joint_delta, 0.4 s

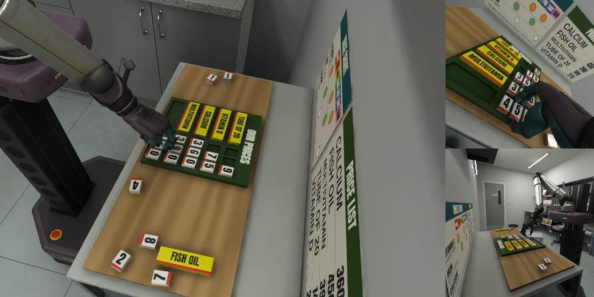R joints 56 51 40 138 16 -35 -53, 401 -52 44, 0 0 -100, 100 0 0, 39, tips 14 19 124, 23 73 126, 6 73 125, -10 43 56, -22 42 51. Torso joints 780. Base. Camera 642 -515 682, -8 61 -79, 97 22 7

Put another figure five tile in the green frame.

R503475508505512517504505t500500500i500504500m500505501r500500500l500500500 B500500500
